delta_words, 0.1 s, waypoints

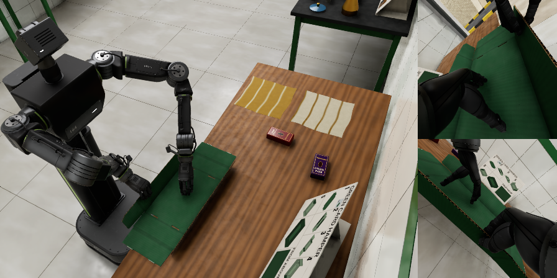R -337 1222 779, 21 97 -11, 87 -23 -44, 0, tips 13 28 104, 17 40 105, 4 40 104, -10 38 102, -23 39 92. L -190 1248 838, 0 100 2, 6 -2 100, 81, tips 12 11 103, 18 -89 104, 3 -90 105, -11 -90 102, -24 -88 86. Base. Camera 2075, -5 75 66, 100 7 0

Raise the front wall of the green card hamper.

R up 1 tipaway 0 open 1t500501499i500500499m500500500r500500500l500500500 L left 1 up 16 tipaway 0i500500500m500501500 B500500500
